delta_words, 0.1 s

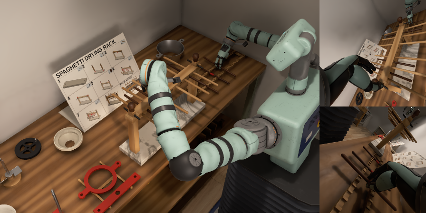R 333 1208 1478, -7 99 -8, -68 -10 -73, 5, tips 13 33 105, 19 51 107, 2 51 107. L -35 864 902, 0 100 0, 33 0 -94, 35, tips 12 -16 105, 18 -63 105, 4 -63 105. Base. Camera 1250, 0 72 70, 100 -1 0

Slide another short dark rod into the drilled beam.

R left 4 up 34 near 11 ccw 1 close 5t500509497i500496498m500496498 L right 0 close 1t500501500i500499500m499500501
